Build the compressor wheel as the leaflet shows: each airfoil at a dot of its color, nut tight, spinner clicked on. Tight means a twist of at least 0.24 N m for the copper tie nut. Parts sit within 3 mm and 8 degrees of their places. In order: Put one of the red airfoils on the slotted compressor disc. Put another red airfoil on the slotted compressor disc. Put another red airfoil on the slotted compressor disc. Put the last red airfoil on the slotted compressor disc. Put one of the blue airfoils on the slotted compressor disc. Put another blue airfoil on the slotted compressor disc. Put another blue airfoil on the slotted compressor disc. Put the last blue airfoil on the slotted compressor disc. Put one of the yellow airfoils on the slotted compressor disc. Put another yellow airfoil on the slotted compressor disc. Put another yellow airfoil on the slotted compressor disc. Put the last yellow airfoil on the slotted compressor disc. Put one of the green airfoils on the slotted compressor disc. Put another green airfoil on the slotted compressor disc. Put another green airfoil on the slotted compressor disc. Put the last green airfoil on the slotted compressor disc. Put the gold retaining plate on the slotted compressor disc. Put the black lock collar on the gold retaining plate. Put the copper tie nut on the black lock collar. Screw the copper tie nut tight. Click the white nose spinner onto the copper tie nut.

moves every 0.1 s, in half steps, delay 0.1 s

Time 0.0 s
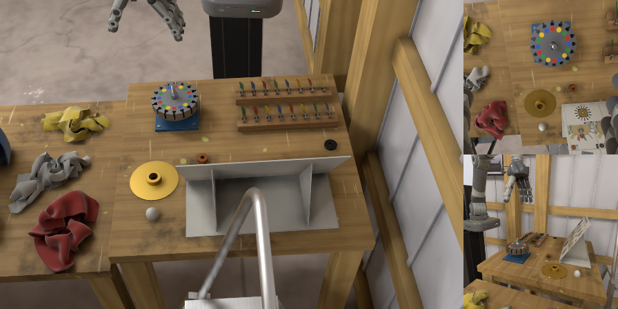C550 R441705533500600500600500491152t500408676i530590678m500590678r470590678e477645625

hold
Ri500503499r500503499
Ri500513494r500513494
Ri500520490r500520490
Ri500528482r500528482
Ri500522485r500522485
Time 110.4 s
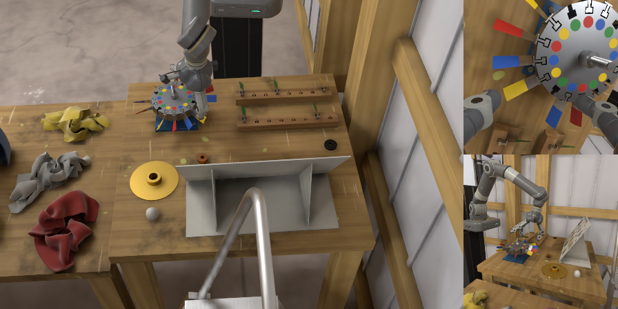C550 R478767530483597515445478580081t500444676i530622659m500549678r470624657e482656606

R615498546498412506500t500502500i500503497m500504500r500501499
R615498546496412506500t500501500m500504500
R614500548496412504500i500504496
R612500548494412501500
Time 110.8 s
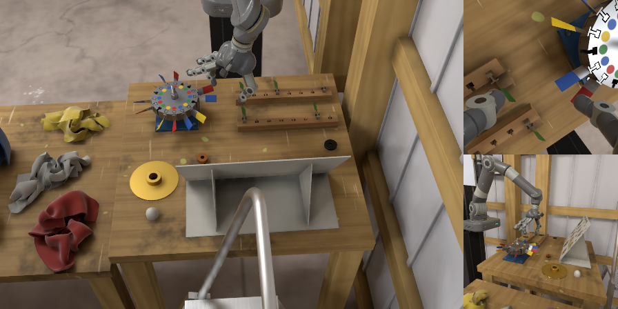C550 R500767539475597499409477535082t500446676i530622660m500551678r470625657e492646619

R610498547494412501500
R610498547494414500500e516474553
R610500547494412498500i500503497
R609500545494412496500
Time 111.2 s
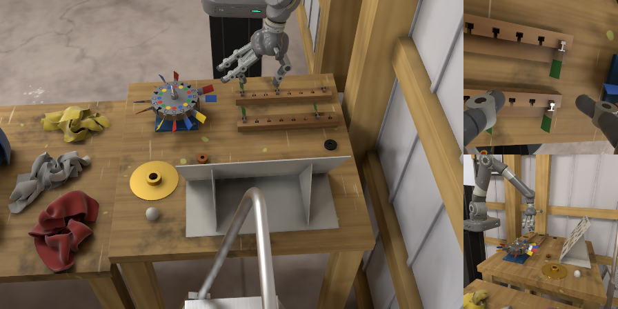C550 R528767550484596476411476462083t500446676i530621660m500552678r470625656e497640631

R609500545494412496500
R607502545495414494500i500505496
R607508543497414492500
R601524539497418492500
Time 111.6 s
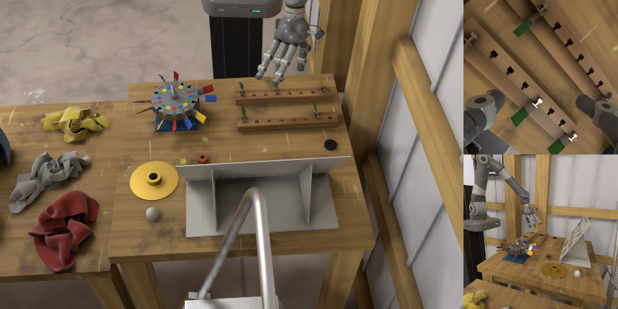C550 R553768560506595469453475415083t500446676i530625657m500552678r470625656e499638638

R595542534499422492500i500501499e480520446
R586554529501430492500e478530422
R570560524501442492500e489536417
R547558516500464494500e502532432
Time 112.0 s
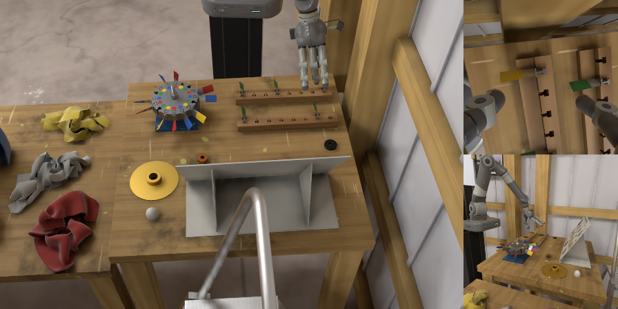C550 R570778566523594475495476403083t500446676i530625657m500552678r470625656e497643624

R521548508500484496500
R506526502
hold
R498500498
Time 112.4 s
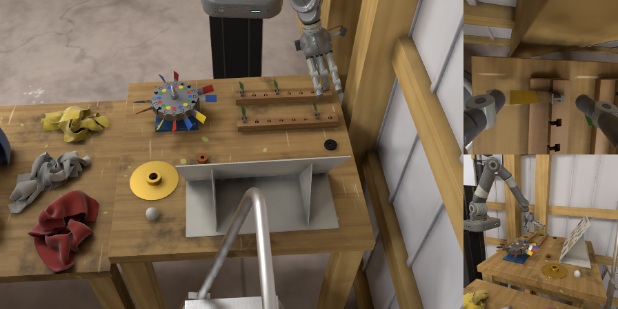C550 R573785567526594477502476403083t500446676i530625657m500552678r470625656e499646618

hold
R500500498500500500500
hold
R498510500
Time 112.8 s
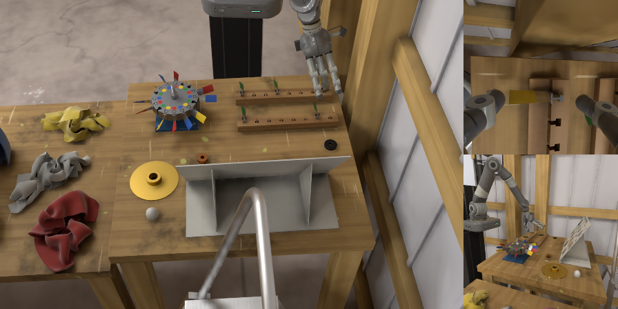C550 R573785567526594477502476403083t500446676i530625657m500552678r470625656e499646618

R498528500
R498530500502502500500t500505500m500495500
R500518498
Rt500505500m500495500
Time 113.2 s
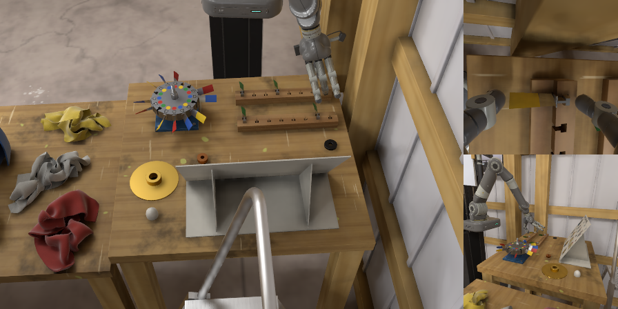C550 R572790567526594478501477403077t500448676i530625657m500549678r470625656e502648615

Rt500505500m500495500
Rt500505500m500495500
Rt500501500m500495500
Rt500502500i500499501r500499501
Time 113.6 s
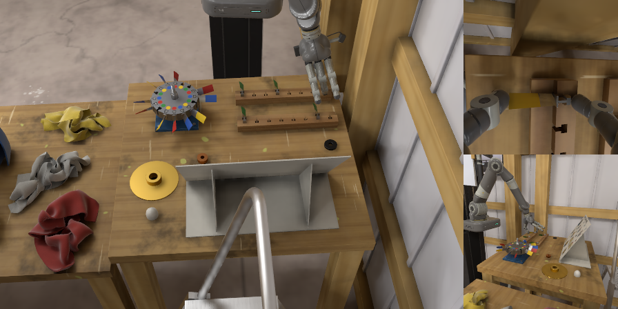C550 R572790567526594478501476403072t500451676i530625657m500547678r470625657e502648615

Rt500507500i500495504m500489499r500494505
Rt500511498i500493506m500482497r500493506
Rt500512498i500493506m500481497r500492506
Rt500513498i500492506m500479496r500492506
Rt500512499i500492506r500492506
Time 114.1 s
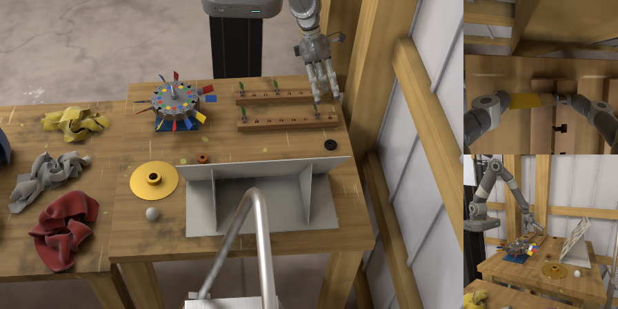C550 R572790567526594478501477403070t500453675i530617663m500547678r470616663e502648615

Ri500492506r500492505
R500500500502500500500i500492505r500492505
R498496498506500499500i500492505r500492505
R498492498506500499500i500493504r500492505
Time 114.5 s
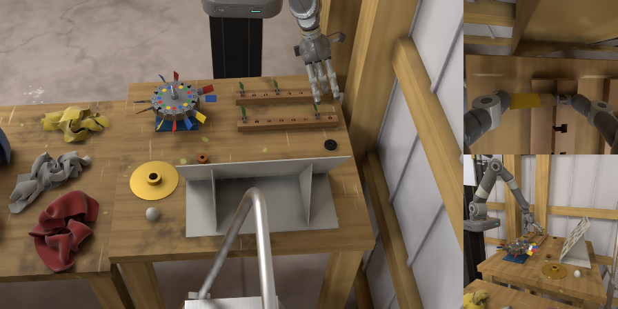C550 R572789567526594481501479402069t500453676i530606671m500546678r470606671e499649614

Ri500492504r500492505
R500496498t500512498m500483497r500491504
Ri500494503r500493503
R500496500i500494503r500495502
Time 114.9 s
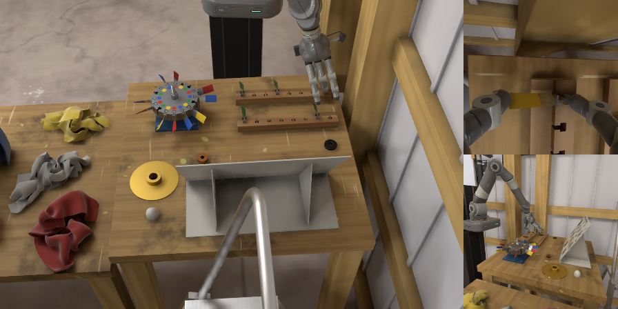C550 R572789567526595481501480402067t500453676i530599675m500544678r470596675e498649613

R500492500
R500486500
R500478500
R496464500
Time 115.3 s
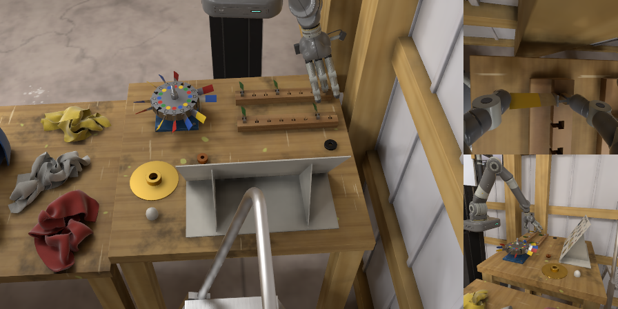C550 R572786567526594481501480402067t500453676i530595676m500544678r470595676e496648615

R492448499
R472438500500502500500
R446440499502506500500e466468567
R428448498502508500500e479466583
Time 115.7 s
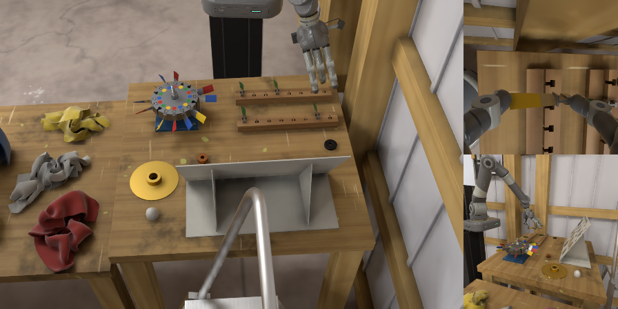C550 R564772566526595480498480402067t500454676i530595677m500545678r470595676e489643626

R422458497500508500500e491470584
R420468499502506500500e505474581
R410478496502508500500e522476578
R398490497502510500500e536482573
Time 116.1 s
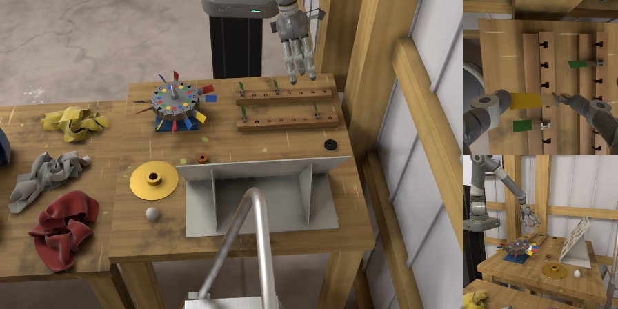C550 R548766566525595479493480402067t500453676i530595677m500545678r470595676e491636645

R388496497500512500500e545486564
R386498496500512500500
R384498498500512500500
R382498498500512502500
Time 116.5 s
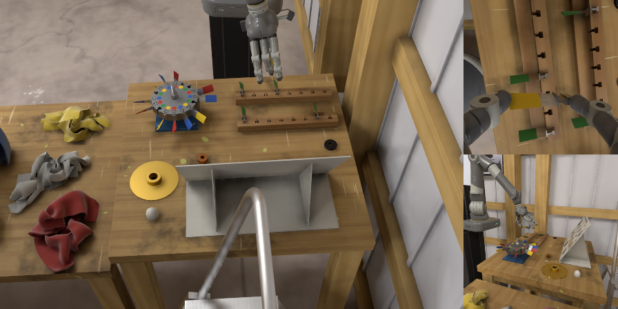C550 R522765565523594476484480403067t500453676i530595677m500545678r470595676e499634655

R382500500502510502500
R382500498502510500500
R380500496500512502500
R380500498500514502500
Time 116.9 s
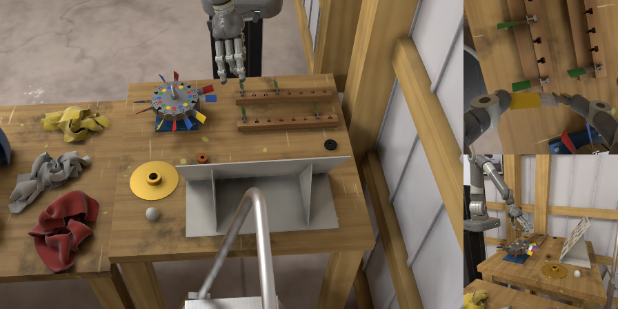C550 R493765565521594474475480405067t500453676i530595677m500545678r470595676e495634655

R382500498500512502500
R382504496502512502500
R390506499502512502500
R402506500500510502500e440510495
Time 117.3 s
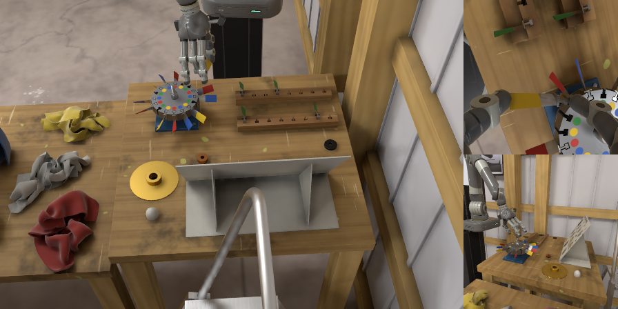C550 R470766565519594473467481408067t500453676i530595677m500545678r470595676e484636653

R426512498500508502500e444512495
R454524496
R484526497
R498512500
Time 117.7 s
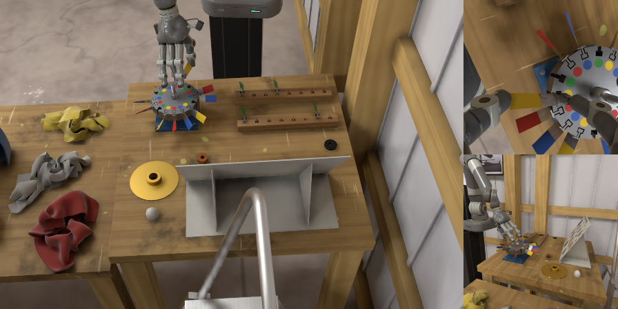C550 R459770564518594473464480409067t500454676i530595677m500545678r470594676e473638652

hold
hold
hold
R502510500498502502500
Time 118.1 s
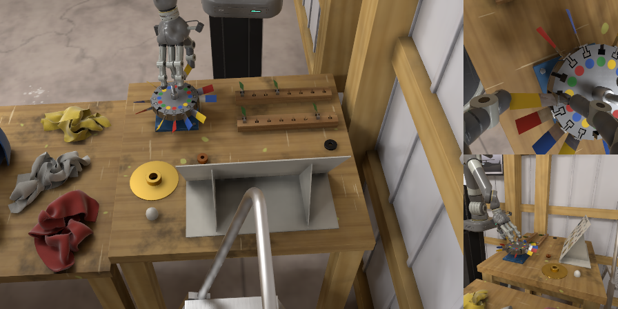C550 R459770564517595472464480409067t500453676i530595677m500545678r470594676e473638652

R504520502496502504500
R504522502
R502520500498500500500
R500514502
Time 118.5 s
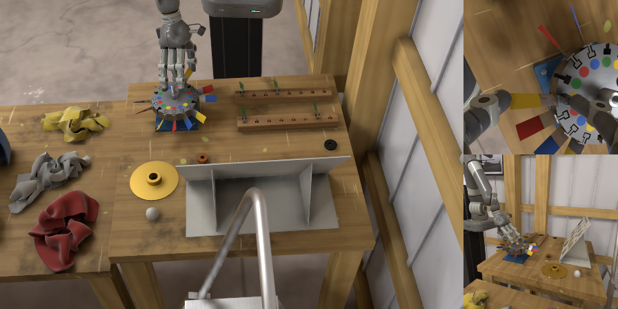C550 R459775564516594470463478410067t500453676i530595677m500545678r470594676e471639651

hold
hold
hold
R500500500t500509499m500486499
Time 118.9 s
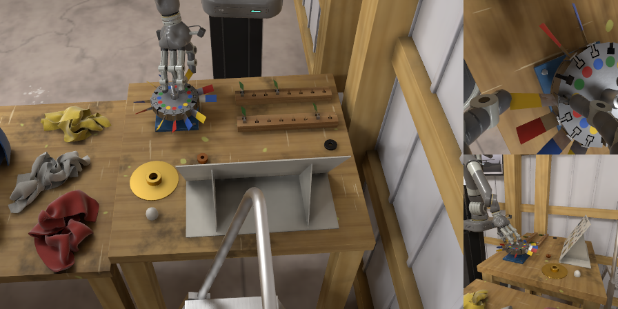C550 R459775565516594470463478410067t500454676i530595677m500545678r470594676e470639650

Rt500503500m500495500
Rt500499500m500501500
Rt500498500m500502499
Rt500497501m500503500
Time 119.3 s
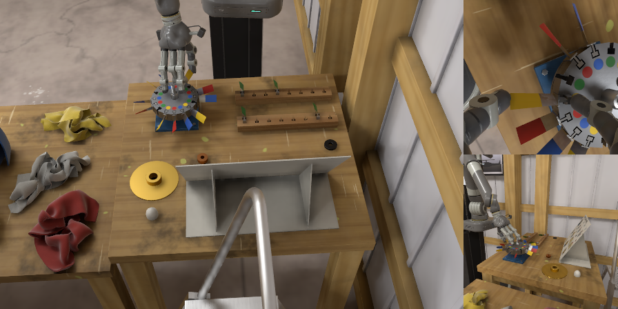C550 R459776565516594470463478410070t500452676i530595677m500546678r470594676e470639650

Rt500496501m500504500
Rt500487501i500515492m500513500r500514493
Rt500486500i500520488m500512500r500517491
Ri500521487r500521488
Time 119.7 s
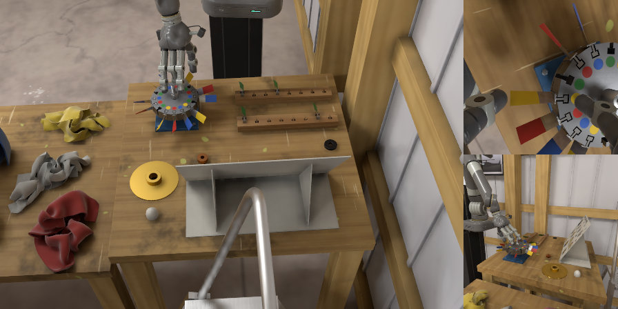C550 R459775565516594470463478410090t500443677i530606671m500557678r470604671e470639650

Rt500494499i500516489r500518488
Rt500499499i500511491r500513490
Ri500507494r500508493
hold
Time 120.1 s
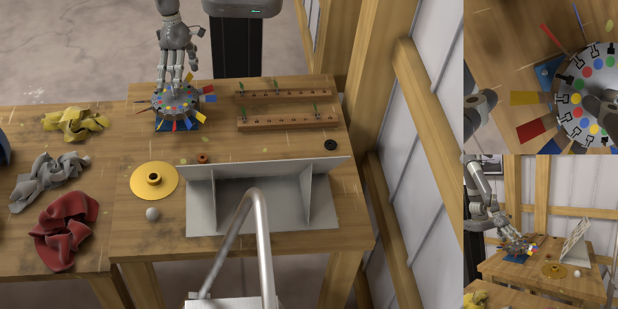C550 R459775565516594470463478410099t500437676i530620661m500560678r470622659e470639650

Rt500500499i500505496
Rt500499500
hold
hold
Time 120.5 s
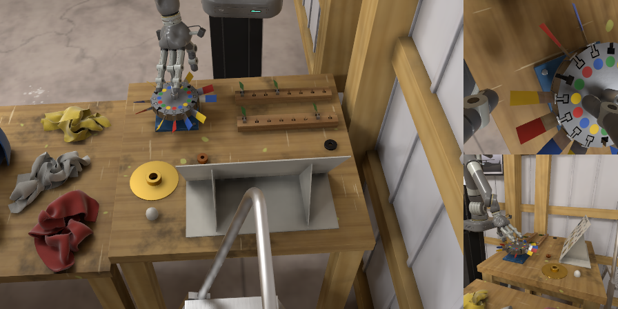C550 R459775565516594470463478410099t500437676i530625657m500560678r470624657e470639650

R506480502t500505500m500495500
R516460505500498502500
R544462504502494504500t500505500m500495500
R574474500503490506500m500496500
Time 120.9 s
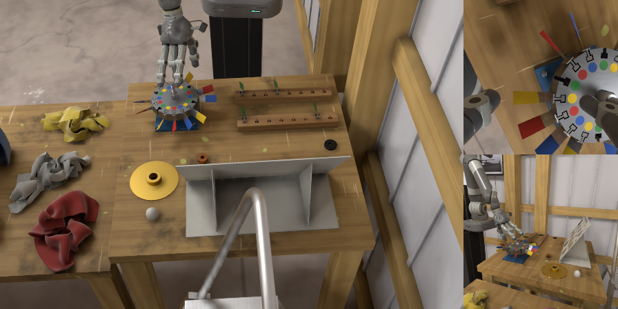C550 R464769565515594471465477409091t500441676i530625657m500556678r470624657e479637653

R600484500503486510500t500502500m500497500
R618486502503484512500t500497500m500499500
R626492501503484510500t500505500i500498502m500489499r500498502
R627498499503482510500t500502500i500499500m500499500r500501500
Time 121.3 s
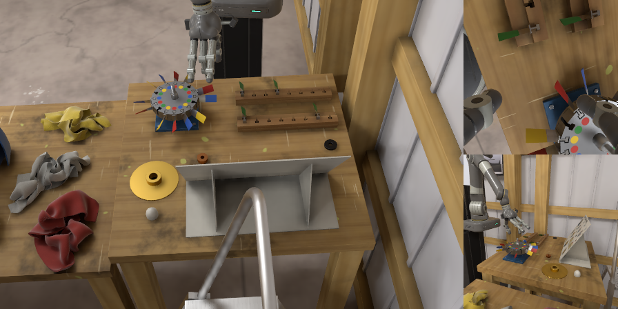C550 R489766565510596474478477405087t500441676i530625657m500552678r470624657e496634656

R624502500501482510500t500507500i500499501m500490500r500499501
R620506502501484510500t500502500i500501499m500504501r500501499
R598516500501486508500t500501500
R574524498500490506500i500502498m500506500r500503497e450506456
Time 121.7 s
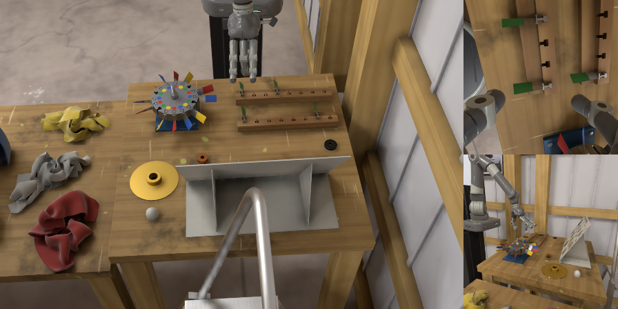C550 R514768566504597477492477403080t500446676i530623658m500550678r470622659e497635654

R564528499500492504500i500502498e447512443
R562532499500492504500e456516432
R562542499500492506500e469522419
R558548499500492506500e483528416
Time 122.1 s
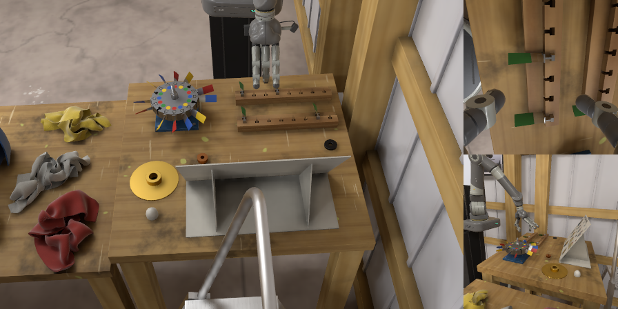C550 R530777565501597477500477403083t500446676i530623659m500553678r470622659e487638639

R542548500500494504500e502524432
R524544502
R510526501498498500500
R500508500
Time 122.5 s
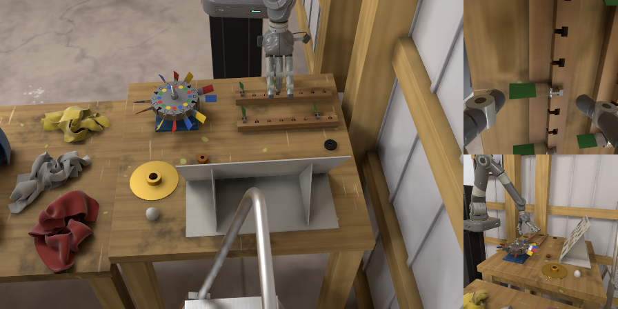C550 R535785565500597477502477403083t500446676i530623659m500553678r470622659e488643627

hold
hold
R500500500
hold
R500508500
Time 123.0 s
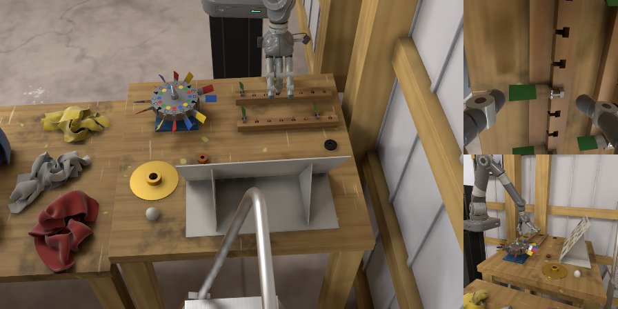C550 R534785565500597477502477403083t500446676i530623659m500553678r470622659e488642627

R498526500500502500500
R500532502t500505500i500502498m500495500r500502498
R500520502
R500506500t500505500m500495500
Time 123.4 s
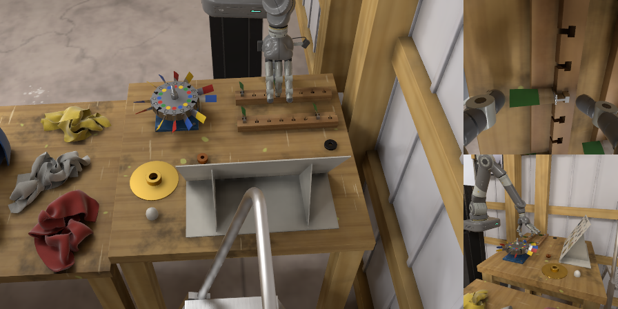C550 R534790566500597477502477403078t500448676i530622659m500550678r470621660e490644623

Rt500505500m500495500r500503497
Rt500505500m500495500
Rt500505500m500495500
Rt500499500m500495500
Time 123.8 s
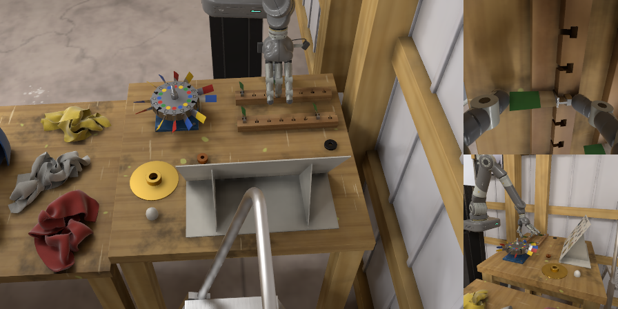C550 R534790565500597476502476403071t500452676i530622660m500546678r470621661e490644622

Rt500503500i500502498m500494500
Rt500508499i500499501m500487498r500500499
Rt500513498i500495504m500481497r500496503
Ri500492506r500493505
Rt500514498i500491507m500481497r500494504
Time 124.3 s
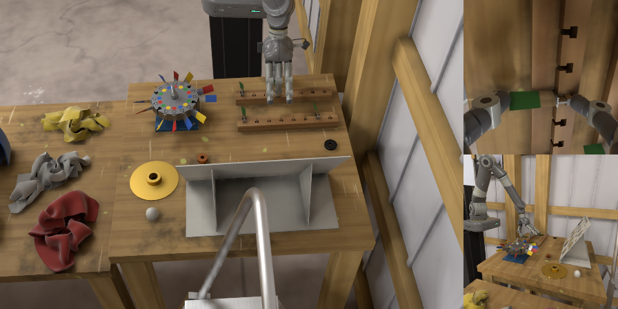C550 R534790565500597476502476403068t500453676i530618663m500545678r470615665e490644623

Ri500492506r500497502
R500498500504500500500i500492505r500499500
R500494496508500501500t500513498i500496503
R500490496510500501500i500497502
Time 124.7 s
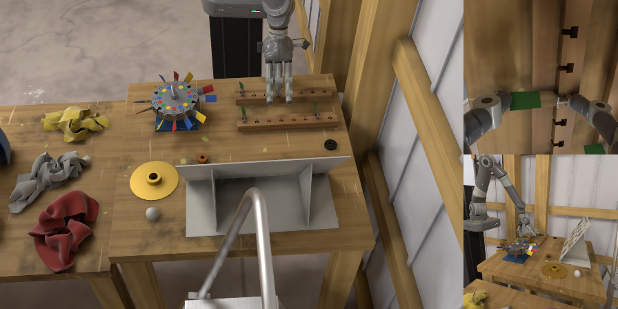C550 R534789565500598479502479402068t500454676i530607670m500545678r470604673e488645622

R500486498i500496502
R500484500i500499500r500505497
R500478500i500499500
R498466498500502500500i500496502
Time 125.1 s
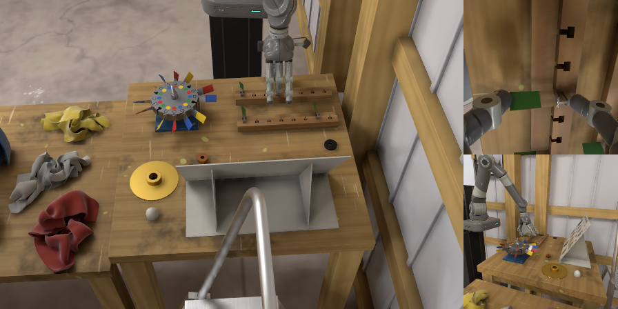C550 R534786565500598482502482402068t500454676i530605672m500545678r470604673e487644624

R492448495500508500500
R477438488500522500500i500494503
R454436474500544500500
R431442460502566500500i500496502
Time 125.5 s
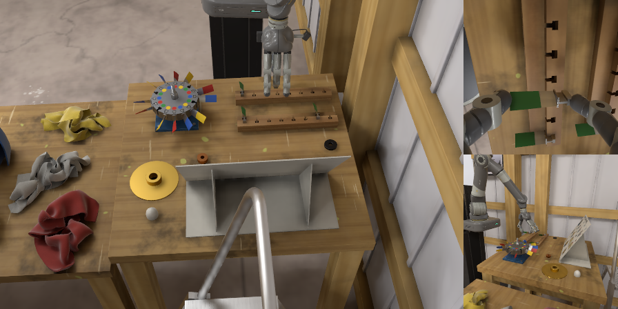C550 R530775563497598481489481402067t500454676i530600674m500545678r470607671e488640635

R416450451502580500500e497498510
R410466448502586500500i500497501e487506489
R408484448500586502500e483512468
R410496448500586502500
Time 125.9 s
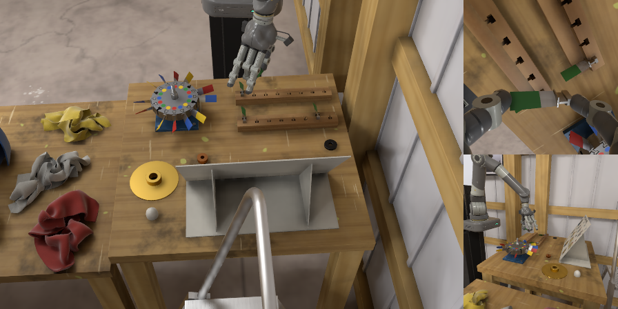C550 R511765553488599488434483427067t500454676i530596676m500545678r470607671e485640633

R408500446500588502500i500499500
R408502446500586502500
R408504448500584502500
R412506450500580502500e472534450
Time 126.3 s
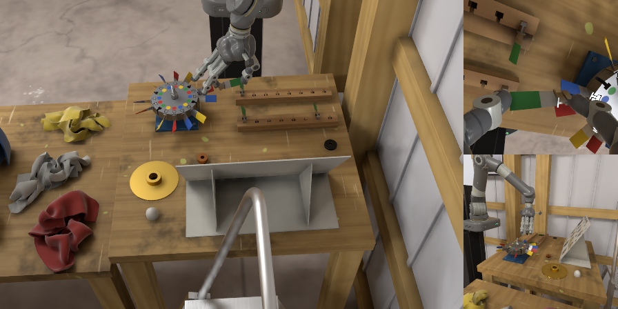C550 R491765541483599499403483484067t500454676i530595676m500545678r470607671e480646622

R419508455500574502500e472534451
R437512465500558502500e479530460
R466522479498532502500e486522471
R485524491498514502500
